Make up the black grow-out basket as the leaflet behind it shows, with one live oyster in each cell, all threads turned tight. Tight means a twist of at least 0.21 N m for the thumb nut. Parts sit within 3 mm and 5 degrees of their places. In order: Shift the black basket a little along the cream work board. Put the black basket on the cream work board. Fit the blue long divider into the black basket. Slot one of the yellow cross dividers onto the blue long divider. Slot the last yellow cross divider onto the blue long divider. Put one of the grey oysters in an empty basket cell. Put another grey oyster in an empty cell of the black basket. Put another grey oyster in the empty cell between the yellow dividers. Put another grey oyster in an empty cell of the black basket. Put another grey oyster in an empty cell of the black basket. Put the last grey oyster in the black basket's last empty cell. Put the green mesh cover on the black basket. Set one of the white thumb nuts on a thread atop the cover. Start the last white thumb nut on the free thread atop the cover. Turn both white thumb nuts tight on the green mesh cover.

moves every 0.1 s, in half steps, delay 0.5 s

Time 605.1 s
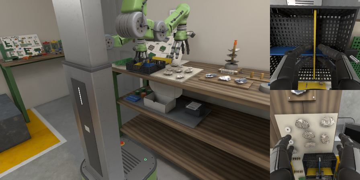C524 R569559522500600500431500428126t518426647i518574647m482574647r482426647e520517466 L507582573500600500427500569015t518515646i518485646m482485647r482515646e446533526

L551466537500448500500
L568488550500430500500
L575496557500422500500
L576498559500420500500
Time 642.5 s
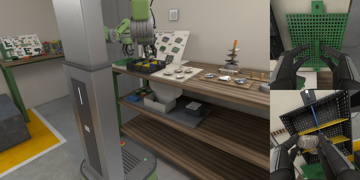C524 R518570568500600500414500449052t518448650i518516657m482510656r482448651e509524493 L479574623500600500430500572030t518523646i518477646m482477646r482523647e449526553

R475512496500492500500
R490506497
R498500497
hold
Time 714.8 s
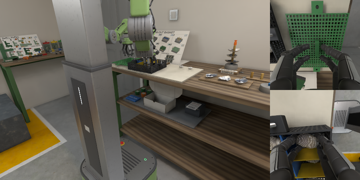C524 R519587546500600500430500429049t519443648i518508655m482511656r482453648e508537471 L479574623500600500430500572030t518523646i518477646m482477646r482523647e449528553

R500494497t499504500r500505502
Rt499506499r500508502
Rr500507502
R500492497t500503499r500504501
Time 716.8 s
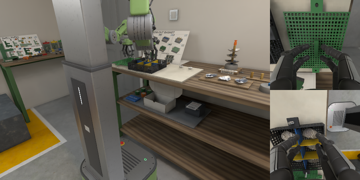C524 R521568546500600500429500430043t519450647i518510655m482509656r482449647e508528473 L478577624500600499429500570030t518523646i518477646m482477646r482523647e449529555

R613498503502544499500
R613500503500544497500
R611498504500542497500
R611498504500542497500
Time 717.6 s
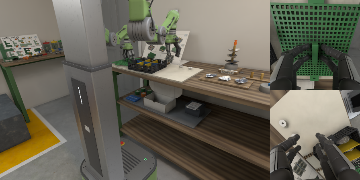C524 R562566549499600500402499479043t519450647i518510655m482509656r482449647e525523484 L478586625500600500429500570030t518523646i518477646m482477646r482523647e449532554

R544504500500518497500
R522510499502510499500
R507508500
hold
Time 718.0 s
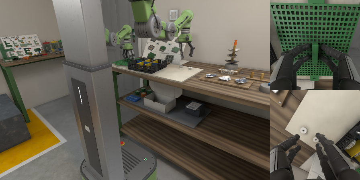C524 R586566550499600500400499509043t519450647i518510655m482509656r482449647e539519491 L478586625500600500429500570030t518523646i518477646m482477646r482523647e449532554

R499498498
hold
hold
Rt500497501i500510502m500515502r500497501
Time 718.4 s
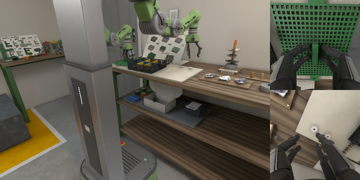C524 R597568550499600499403499524043t519450647i518510655m482509656r482449647e546516494 L478586625500600500429500570030t518523646i518477646m482477646r482523647e449532554

Rt500489502i500531501m500535501r500489501
Rt500481501i500548496m500552495r500482500
Rt500479499i500547492m500547492r500482499
Rt500488499i500539490m500539489r500488499
Rt500494499r500494499
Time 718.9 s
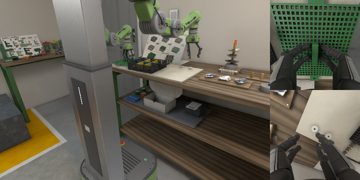C524 R597568551500600500403500524043t519450647i518510655m482509656r482449647e546517493 L478586625500600500429500570030t518523646i518477646m482477646r482523647e449532554

hold
Ri500504498
Rt500504500i500499499m500499499r500503500 Lt500498500i500502500m500502500r500497500
Rt500510499i500492499m500492499r500509500 Lt500496500i500504500m500504500r500495500
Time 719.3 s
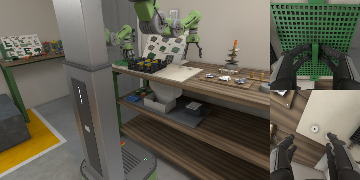C524 R597568551500600500403500524104t519431648i518551654m482551656r482432647e546517493 L478586625500600500429500570030t518523646i518477646m482477646r482523647e449532554

Rt500512500i500489500m500489500r500512500 Lm500504500r500495500
Rt500510500i500489500m500489500r500511500 L500498497500498500500t500496500i500504500m500504500r500494499
Rt500508500i500489500m500489500r500511500 Lt500496500i500504500m500504500r500495499
Rt500506500i500489500m500489500r500511500 L499498498t500496500i500504500m500504500r500495500
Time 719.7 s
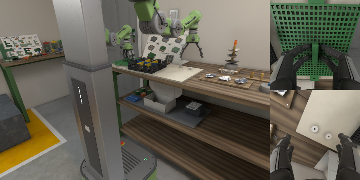C524 R597568551500600500403500524126t519425647i518573647m482573647r482426647e546517493 L478586625500600500429500570030t518523646i518477646m482477646r482523647e449532554

Rt500505500i500489500m500489500r500511500 Lt500496500i500504500m500504500r500501500
Rt500505500i500489500m500489500r500511500 Lt500496500i500504500m500505500
Rt500507500i500489500m500489500r500511500 Lt500496500i500499500m500499500r500502500
Rt500508500i500489500m500489500r500512500 Lt500495498i500508497m500508497r500490497
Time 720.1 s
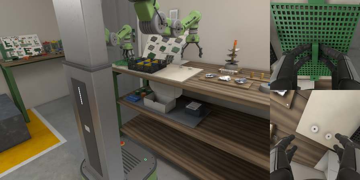C524 R597568551500600500403500524109t519438647i518562647m482562647r482439647e546517493 L478586625500600500428500570022t518519646i518481646m482481646r482517647e449532554

Rt500509500i500489500m500489500r500512500 Lt500484492i500524488m500524488r500474488
Rt500509500i500488500m500488500r500512500 Lt500475485i500537477m500537477r500463477
Rt500509500i500490500m500490500r500505500 L500496497t500473484i500539474m500539474r500462475
Rt500509500i500495500m500495500r500505500 L500482497t500474485i500538475m500538475r500463476
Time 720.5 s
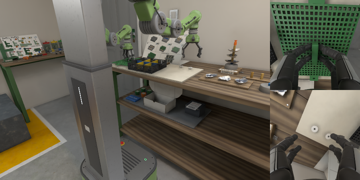C524 R597568551500600500403500524088t519445647i518549647m482549647r482452647e546517493 L478586625500600500428500569014t518515646i518485646m482485647r482516646e449532554

Rt500511500i500496500m500497500r500503500 L499462498
Rt500504499i500492498m500492498r500508498 L499440498
Rt500513497i500478494m500478494r500522494 L499426496
Rt500504500i500501500m500501500r500499500 L508420487500508500500
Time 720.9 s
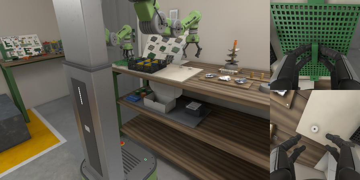C524 R597568551500600500403500524064t519456647i518536647m482536647r482466647e546517493 L478586625500600499428500569010t518512645i518486645m482487646r482512645e449532554

Rm500507502r500494502 L517426473500520500500
L532454452500536500500
Ri500505501 L545482436500550500500
L549496428498556501500e511502463
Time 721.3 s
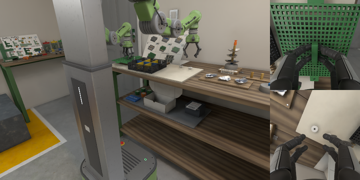C524 R597568551500600500403500524045t519467647i518528647m482529647r482471647e546517493 L478579625500600500428500569009t518512645i518487645m482487645r482512645e449530555

Re501496502 L551498427498556501500e508494463
Re501500502 L549498428500556500500e506494464
L549500428499556498500
Re502502503 L548498429499556498500e508498470
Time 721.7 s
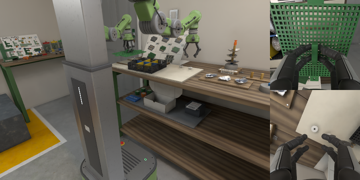C524 R597568551500600500403500524038t519472647i518526646m482526647r482474646e546517493 L481566622500600501435500576009t518512645i518487645m482487645r482512645e450524552

L548498429497554500500
L551498430498554501500
R499500498 L551498430500556500500
R499510498 L548498429499556498500
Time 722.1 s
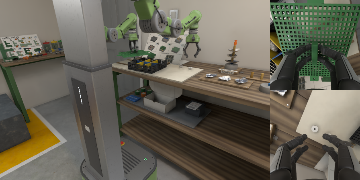C524 R597568551500600500403500524041t519471647i518529647m482529647r482472647e546516493 L493565605500600501475499597009t518512645i518487645m482487645r482512645e451524543

R498522497 L546498430499554498500
R498530497 L542498438499548498500
R499532498 L535500448500540500500
R499530498 L524504465500528500500
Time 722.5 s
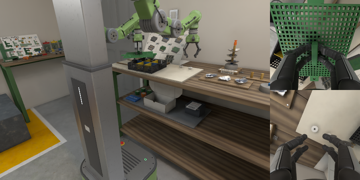C524 R597568551500600500403500524041t519471647i518529647m482529647r482472647e546517494 L504565590500600500516500599009t518512645i518487645m482487645r482512645e453525537

R497524500 L513508481497516500500
L504504492499506498500
L499500496
R498498497 L496498498500500500500
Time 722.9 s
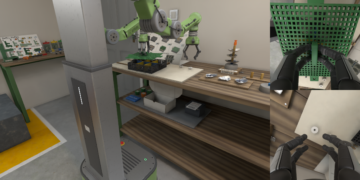C524 R597572550500600500403500524041t519471647i518529647m482529647r482472647e546518493 L514565576500600500553500585009t518512645i518487645m482487645r482512645e455526532

hold
hold
hold
hold
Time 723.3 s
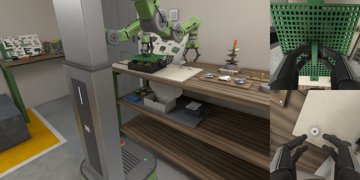C524 R597578551499600500403499524041t519471647i518529647m482529647r482472647e545520493 L518567571500600500565500576009t518512645i518487645m482487645r482512645e456527531

hold
R496496498 L497500500
hold
R497498500
hold
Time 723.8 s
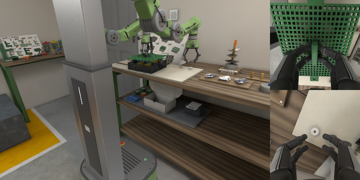C524 R597578550500600500403500524041t519471647i518529647m482529647r482472647e545520493 L518567571500600500565500576009t518512645i518487645m482487645r482512645e456527531

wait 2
L498502497500502500500
L498506494
L499508496500502500500
L499508498
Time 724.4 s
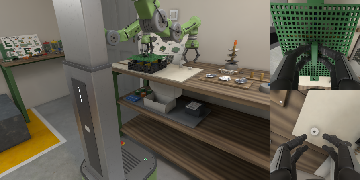C524 R597578551500600500403500524041t519471647i518529647m482529647r482472647e545520493 L518567571500600500565500576009t518512645i518487645m482487645r482512645e456527531

L499508498
L499508498
L497508500
L496510498
L498510497
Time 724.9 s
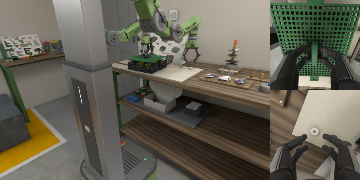C524 R597577551500600500403500524041t519471647i518529647m482529647r482472647e545520493 L517568571500600500565500576009t518512645i518487645m482487645r482512645e456528530

L499508498
L499508498
L499508498
L499508498
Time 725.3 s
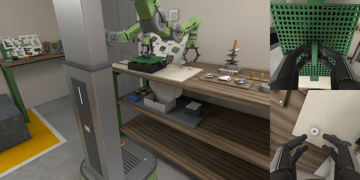C524 R597578551500600500403500524041t519471647i518529647m482529647r482472647e545520493 L518571571500600500566500575009t518512645i518487645m482487645r482512645e455529530

L499508498
L497506500
L497506500
hold
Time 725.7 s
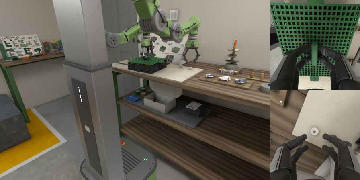C524 R597577551500600500403500524041t519471647i518529647m482529647r482472647e545520493 L517573571500600500566500575009t518512645i518487645m482487645r482512645e455531530

L499498498
hold
hold
hold
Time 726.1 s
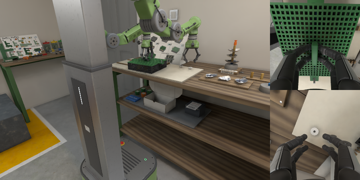C524 R597577551500600500403500524041t519471647i518529647m482529647r482472647e545520493 L518575571500600500566500575009t518512645i518487645m482487645r482512645e455532530

hold
hold
R499512498 Lt500481490i500529485m500528485r500473486
R499530498 Lt500494498i500509497m500509497r500491497
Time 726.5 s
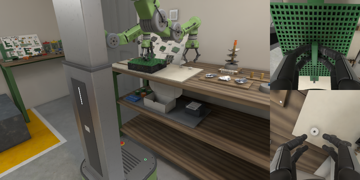C524 R597578551500600500403500524041t519471647i518529647m482529647r482472647e545520493 L518575571500600500566500575009t518512645i518487645m482487645r482512645e455532530

R499544498 Lt500501500i500499500m500499500r500501500
R499548498 Lt500501500i500499500m500499500
R499540498 Lt500501500i500499500m500499500r500501500
R499528498 Lt500502500i500499500m500499500r500502500
R499512498 Lt500507500i500494500m500494500r500507500
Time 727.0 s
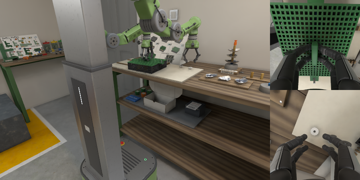C524 R597578551500600500403500524041t519471647i518529647m482529647r482472647e545521493 L518575571500600500566500575009t518512645i518487645m482487645r482512645e455532530

Lt500514500i500486500m500486500r500514500
Li500488500m500485500
Rr500499500 Lt500507501m500487500r500508501
Rt500503500i500497500m500496500r500503500 L499498498i500498501m500491500
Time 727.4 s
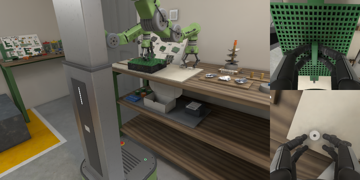C524 R597587550499600500403499524041t519471647i518529647m482529647r482472647e545523493 L518575571500600500566500575014t518514646i518484646m482484646r482514646e455532530

Rt500509500i500491500m500491500r500509500 L499484498m500497501r500502501
Rt500512500i500488500m500487500r500512500 L497466500m500502501
Rt500511500i500488500m500487500r500512500 L494446502500492500500m500504500
Rt500507497i500490496m500488496r500510496e502500503 L487438506500478500500m500504500e497446502
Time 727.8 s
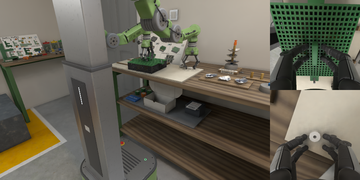C524 R597590551500600500403500524041t519471647i518529647m482529647r482472647e545523493 L518575571500600500566500575037t518527646i518474646m482474646r482526646e455532530

Rt500517492i500474488m500476488r500522489e502502503 L476458517500454500500e488450501
R499502498t500526485i500461477m500467479r500532480e501502502 L466484524500434500500e483470500
Rt500528484i500460476m500472482r500528482 L461498528500424500500
Rt500530484i500458476m500475485r500525485 L459500529500422500500
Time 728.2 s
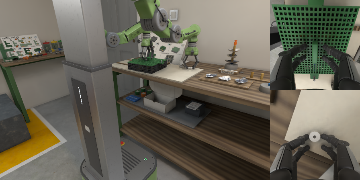C524 R597590551499600500403499524027t519479647i518522647m482524647r482478647e545523493 L517571571500600500566500575041t518528647i518471647m482467647r482529647e455530530

Rt500529485 L458500530500422500500
R499496498 L458498530501422502500e488500504
R499482498 L459498529501422502500e491506504
R499462498500498500500e501496502 L459500529500420500500e491504504
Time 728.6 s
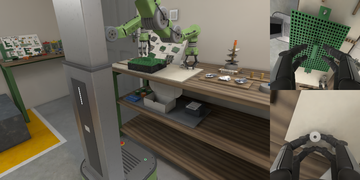C524 R597590550499600500403499524022t519482646i518520646m482506641r482494641e545524493 L514563573500600500546500589041t518528647i518471647m482471647r482529647e453521530

R494436502e501496504 L459498529500420500500e492502506
R481422504500496500500e500498503 L458500527500422500500e493504507
R459412515500488500500e497494507 L459498529501422502500e493500507
R437416525500482500500e491494509 L459498529501420502500e494500509
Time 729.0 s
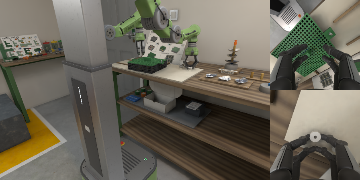C524 R597590551500600500403500524021t519483645i518520646m482505641r482495641e545524493 L504563581500600500483500598041t518528647i518471647m482471647r482529647e449519530

R413436537498476501500e489494515 L459498529500420500500e494498509
R396460544498472501500 L459500529500422500500e494500509
R389480547497468500500e473496514 L459500529501422502500e494500509
R388494546500468500500 L459498529501422502500
